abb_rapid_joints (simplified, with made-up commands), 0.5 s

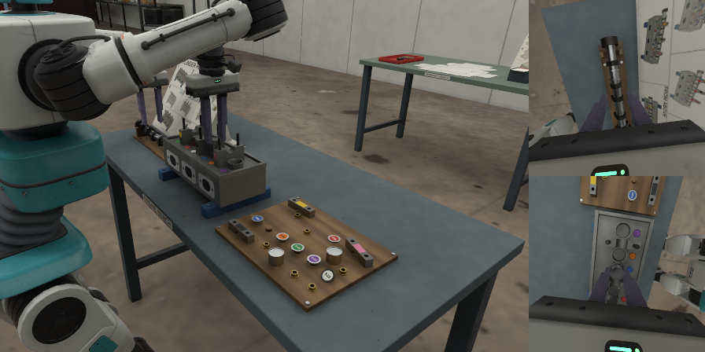R joints 112 26 -110 103 -72 77 -10, 430 -88 149, 0 0 -100, -99 15 0, 30. L joints 92 58 -98 91 -89 84 -65, 494 345 85, 0 0 -100, 99 -15 0, 45. Torso joints 358. Base. Camera -178 -865 504, 65 63 -43, 70 -71 1
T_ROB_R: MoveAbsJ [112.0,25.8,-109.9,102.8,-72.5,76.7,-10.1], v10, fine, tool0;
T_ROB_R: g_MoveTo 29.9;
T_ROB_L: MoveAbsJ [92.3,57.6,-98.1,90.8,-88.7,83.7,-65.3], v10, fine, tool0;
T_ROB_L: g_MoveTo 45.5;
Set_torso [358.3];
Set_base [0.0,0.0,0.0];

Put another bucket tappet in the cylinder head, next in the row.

T_ROB_R: MoveAbsJ [110.1,25.5,-111.1,103.1,-74.5,74.9,-9.5], v40, fine, tool0;
T_ROB_R: g_MoveTo 0.0;
